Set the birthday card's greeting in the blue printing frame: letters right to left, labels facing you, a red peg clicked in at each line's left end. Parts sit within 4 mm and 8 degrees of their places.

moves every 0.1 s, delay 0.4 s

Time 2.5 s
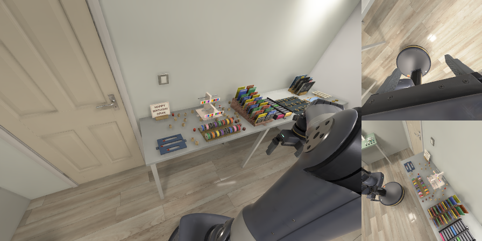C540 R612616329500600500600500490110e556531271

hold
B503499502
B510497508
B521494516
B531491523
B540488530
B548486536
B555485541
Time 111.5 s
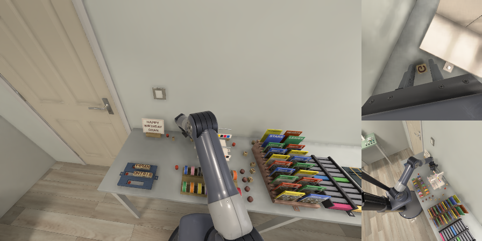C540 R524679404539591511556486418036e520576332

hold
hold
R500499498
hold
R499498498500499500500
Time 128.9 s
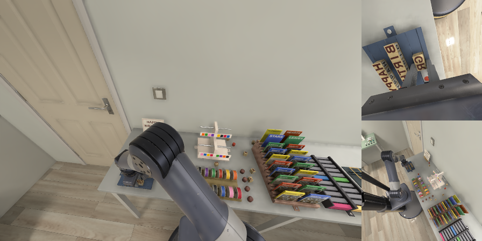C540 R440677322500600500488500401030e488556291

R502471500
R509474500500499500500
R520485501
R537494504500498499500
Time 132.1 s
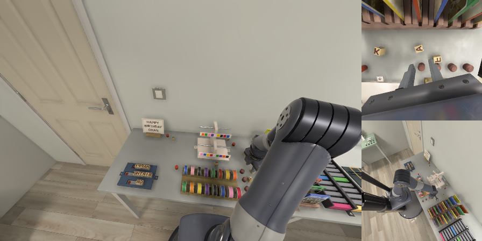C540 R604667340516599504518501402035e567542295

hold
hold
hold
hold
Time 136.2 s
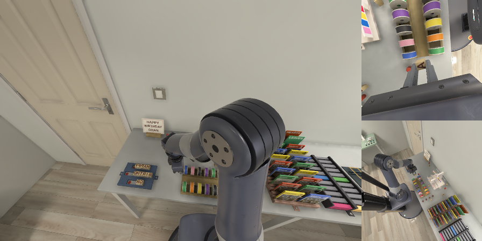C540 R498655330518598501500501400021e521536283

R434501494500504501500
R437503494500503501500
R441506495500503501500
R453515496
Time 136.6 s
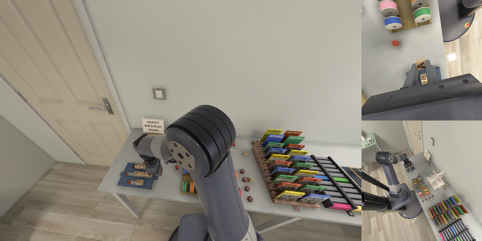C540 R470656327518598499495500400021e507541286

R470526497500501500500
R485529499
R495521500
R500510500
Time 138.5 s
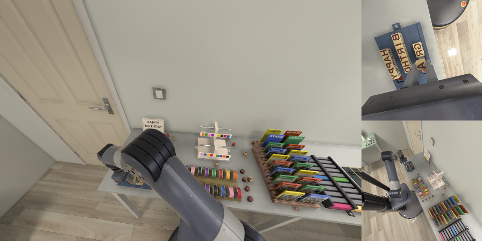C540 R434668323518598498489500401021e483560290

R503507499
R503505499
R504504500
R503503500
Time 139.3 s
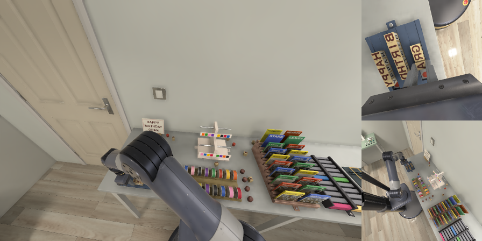C540 R435676323518598498489500401021e481563292

R501501499
hold
R501502499
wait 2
R501501499500500500510
R501500499500500500508
hold
R501497500
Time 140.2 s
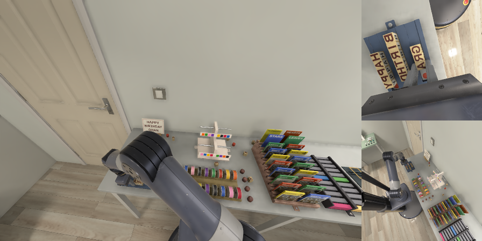C540 R435677323518598498489500401021e480564292

R501495500
R501491500
R501478500
R500463500
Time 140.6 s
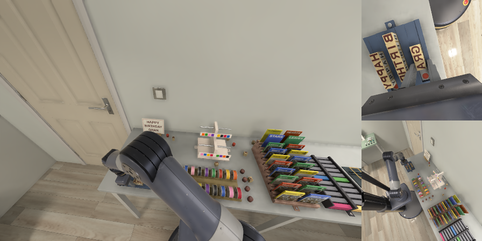C540 R436677323518598498489500401029e480564292

R501452500
R502448500
R510447503500499500500
R520448507499497500500
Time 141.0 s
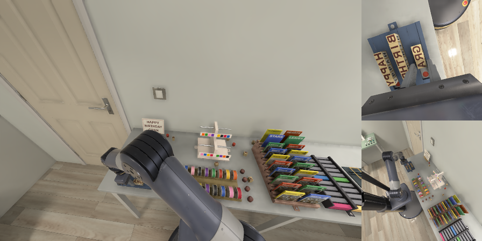C540 R436672323518598498489500401029e482561291

R536447513499494499500
R550448518498491499500
R558454520497490499500
R559463520497490498500
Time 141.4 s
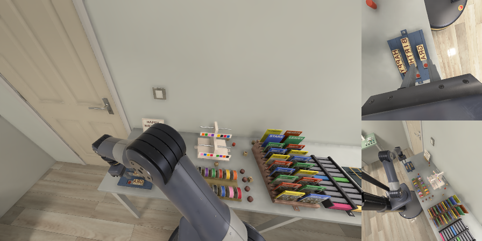C540 R437651323517598498490500401029e491552287

R560477521498490498500
R561489522498489498500
R561497522497489498500
R559499521497490499500
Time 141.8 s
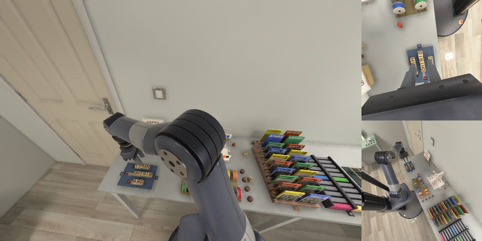C540 R456629331518598498502497400029e507540283

R560500522498490499500
R560500522498489499500
R559500521498489499500
R560500521497490498500
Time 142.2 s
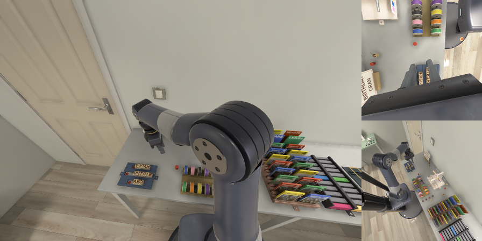C540 R481623340521598497517493402029e520535281

R560500521497490498500
R560500522498489499500
R559499522498489499500
R559499522497490499500
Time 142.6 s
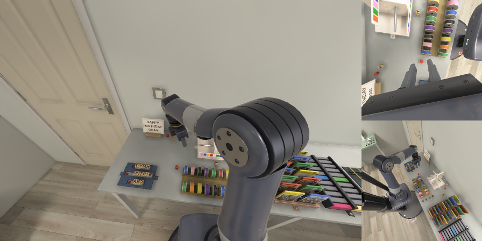C540 R507623350522598497532490406029e529534281

R559500522497490498500
R560500522498490498500
R560500522498490499500
R559500522497490499500
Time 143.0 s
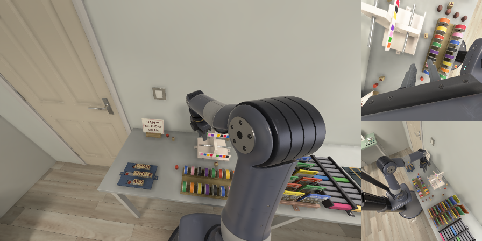C540 R533622359524597496547485413029e535534285

R559500522497489499500
R559500522497489499500
R560500522497490499500
R559501522497490498500
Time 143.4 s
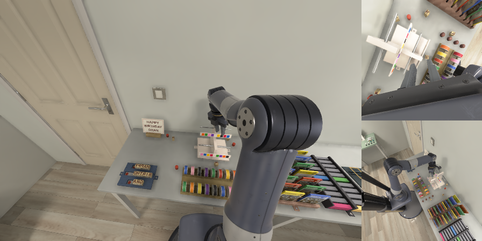C540 R558622369526597496559481421029e542536292

R559503521497490498500
R559508521497490499500
R559521521497490499500
R559535522497489499500
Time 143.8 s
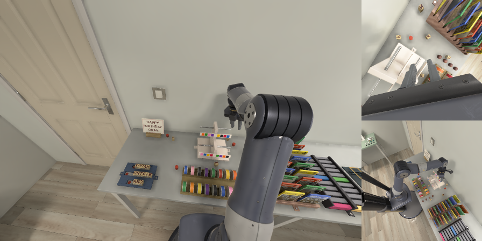C540 R584622379527596495570477433029e551542302

R557545521497490499500
R552551519498491499500
R538553514499493499500
R523553509499495499500
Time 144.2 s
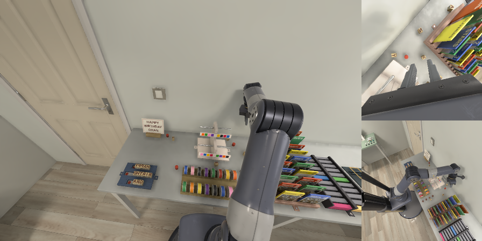C540 R609627388529595494579473445029e564554314

R510549504
R502542501
R499528500
R499515500
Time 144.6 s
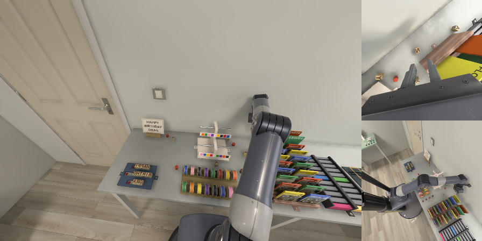C540 R631648396530595494585470457029e576574325

R499505500
R499501499
hold
hold
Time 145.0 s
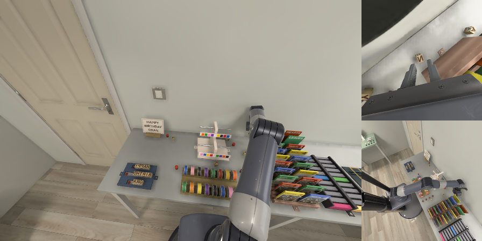C540 R634666397531595494586469459029e579583329

hold
hold
R499499499
hold
R499499499
R499499499
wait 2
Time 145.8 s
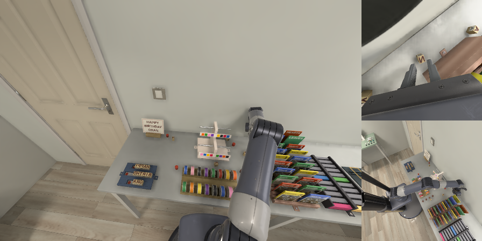C540 R633668397531595494586469459029e579583329

R501504499500499500504
R503508498500498500500
R504513498500497500500
R505516498
R506517498
R505515498
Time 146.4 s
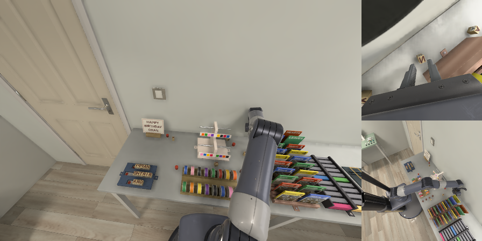C540 R634669397531595495586469460033e579583329

R503511499
R502505500
R501502499
hold
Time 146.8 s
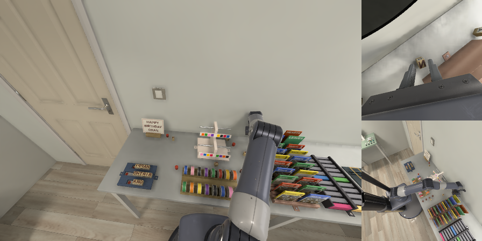C540 R636676397531595495587469462033e581587330

hold
hold
R500499499500499500467
hold
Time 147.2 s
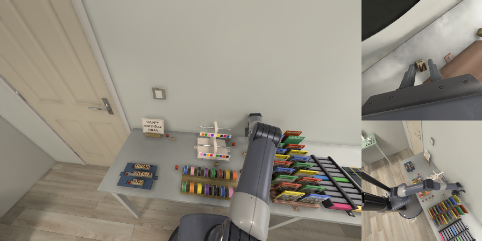C540 R637679397531595495587469462033e582589331

hold
hold
hold
hold
R500497499
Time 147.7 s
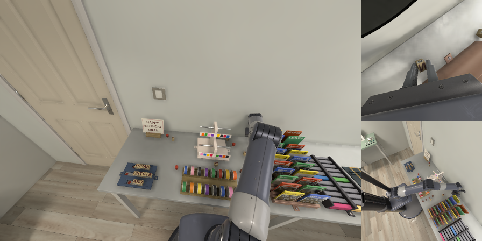C540 R637678397532595496587469463018e582589331

R500493499
R500483500
R500468500
R499456499
R497449498
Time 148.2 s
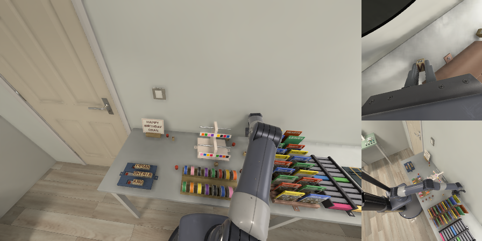C540 R637678397532595496588469463017e582589331

R489447496498496501500
R476446492496490502500
R462449486495483502500
R449454481493478503500
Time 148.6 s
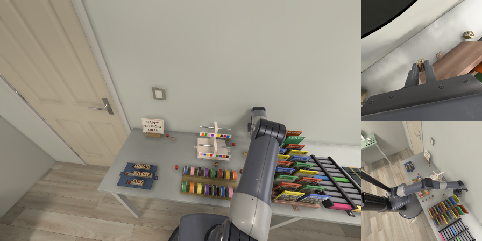C540 R637664397532595496588469463017e581583328

R442465479491475504500
R439480479491473505500
R440491479491473505500
R440497478492473505500
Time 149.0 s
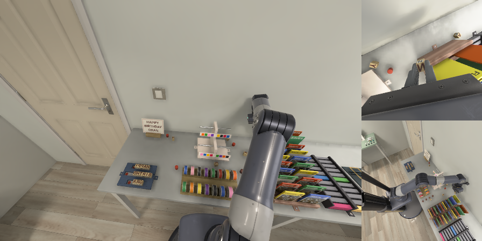C540 R625641393530595496593470482017e574567322

R440500478492473505500
R439501478493473505500
R439500478493473505500
R440500478493473505500
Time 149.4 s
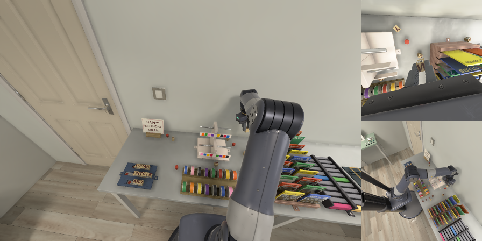C540 R599633384526596495594475523017e561551311

R440500479493473505500
R440500479494473505500
R440500479494473505500
R441500479494473505500
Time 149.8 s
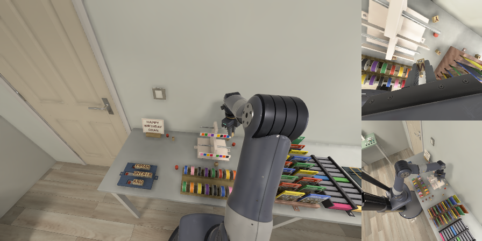C540 R573633374522597495578486561017e550542302

R440500479495472505500
R440500480495472505500
R440500480495472505500
R440500479495473505500
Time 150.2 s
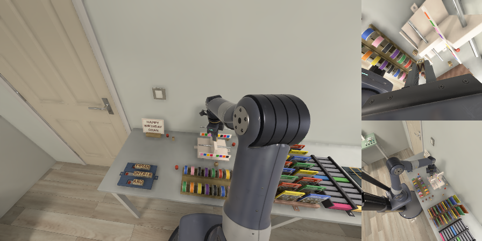C540 R547633365518598494547497588017e541538294

R440500479496473506500
R440500479496472506500
R441500480496472505500
R440500480497473505500
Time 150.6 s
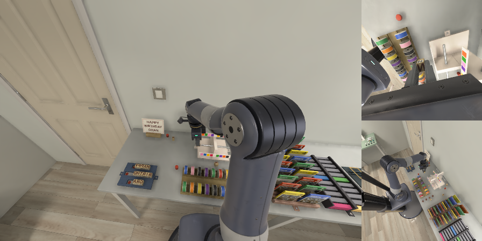C540 R521634356515599493507506600017e533536289

R440500480497473506500
R440499479497472506500
R440500480497472506500
R440500480498472506500
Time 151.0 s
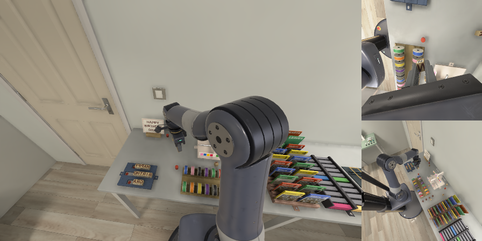C540 R495634347511599493465511593017e526536286

R440502480498472506500
R441506480499473505500
R441517480499473505500
R441532480499473506500
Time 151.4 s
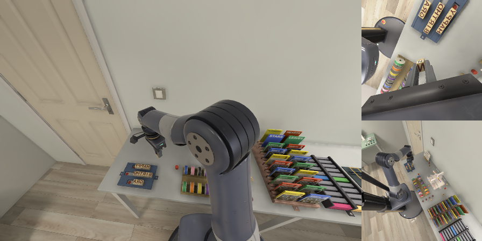C540 R469634338506600492429510570017e517538285

R448543483499476506500
R460550486500481504500
R476550492500489503500
R489547496500495502500
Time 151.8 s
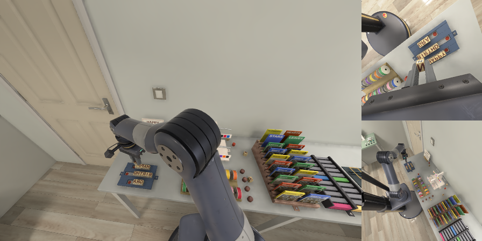C540 R443639329503600492407505535017e504543286

R498537500
R501522500
R501510500
hold
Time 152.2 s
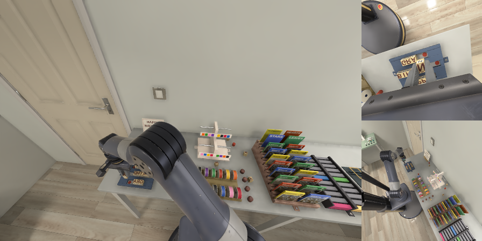C540 R428660323500600491401501512017e489554290

hold
R501499500
hold
hold
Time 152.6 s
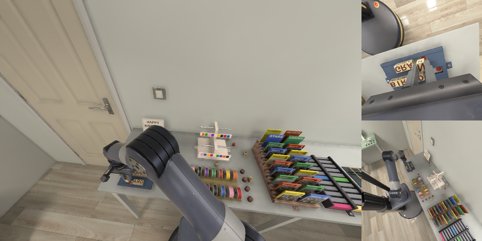C540 R427669323499600491401500511017e485559292

hold
R502499500
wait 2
R501500500
hold
R501500500
R501506499
R501513499
R501514499500499500500
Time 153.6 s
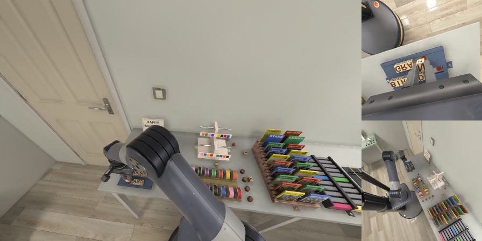C540 R428669324499600491401500511017e485559292

R501512499
R501510499
R501509499
R501510498
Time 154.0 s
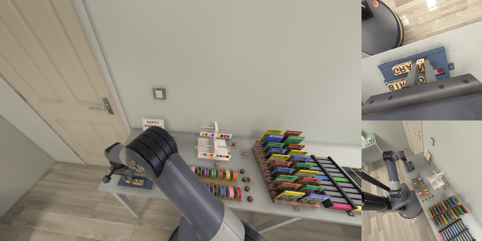C540 R428673323499600491401500511017e484560293

R500506498
hold
hold
R501503498500500500510
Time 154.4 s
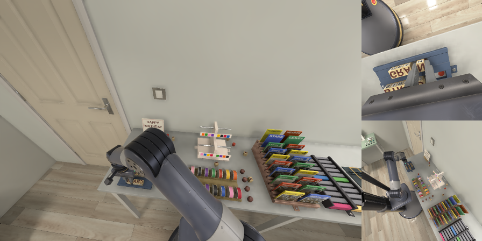C540 R428677324499600492401500511017e483563294

R501501498500500500508
hold
R501496500
R501495500
R501491500
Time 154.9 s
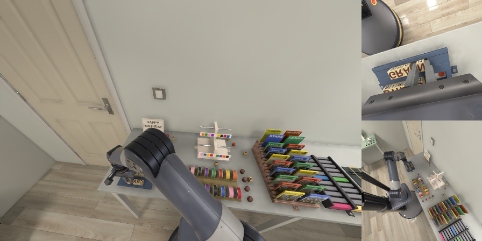C540 R428677324499600492401500511020e482563294

R501478499
R501465499
R500462500
R500468500
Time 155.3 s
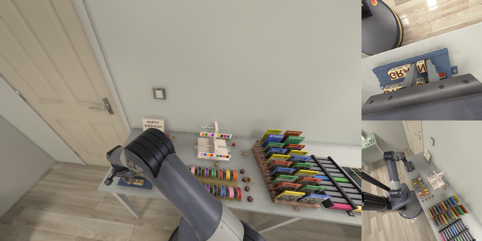C540 R428677323499600492401500511025e482563294

R501480500
R501491499
hold
hold
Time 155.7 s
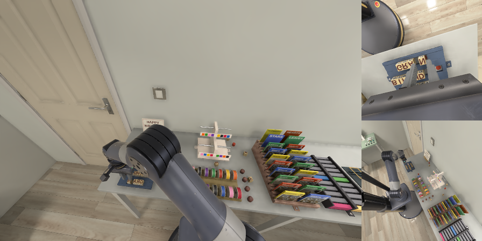C540 R428665323499600492401500511025e487557291

R501500500
hold
hold
B499496500
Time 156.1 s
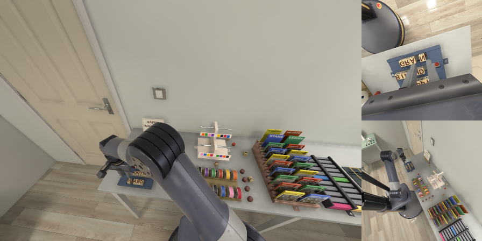C540 R428659323499600492401500511025e488555290

B498489500
B497480500
B495472500
B494464500
B493458501
B491451501
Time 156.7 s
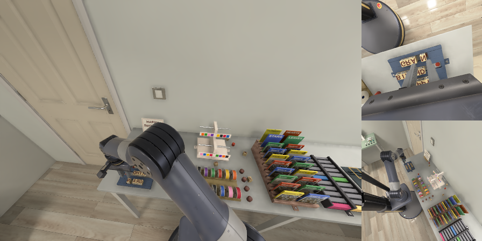C540 R428660323500600492401501511025e489555290

B490446500
B490441500
B489438501
B488433501
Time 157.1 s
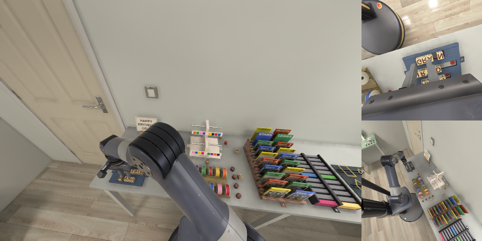C540 R428659323499600492401500511025e489555290

B488431500
B488431500
B488431501
B488431501
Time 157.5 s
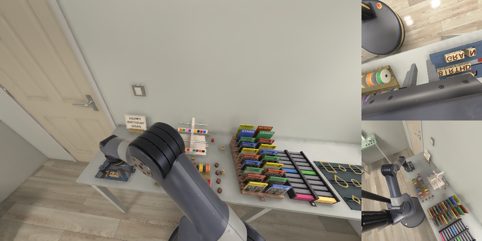C540 R428659323500600491401500511025e489555290

B489433501
B489437500
B489440500
B490445500
